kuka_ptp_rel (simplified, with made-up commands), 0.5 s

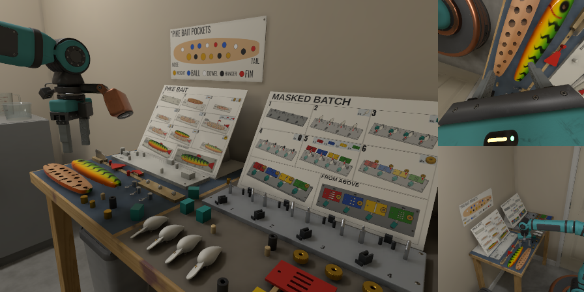R joints 41 -9 107 0 82 59, 442 -336 117, 0 0 -100, 98 -17 0, 70. Base. Camera -267 -637 300, 96 -11 -26, -11 -99 3

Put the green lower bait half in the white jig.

PTP_REL {A1 -4.06, A2 -0.17, A3 2.60, A4 -0.30, A5 -2.44, A6 25.01}
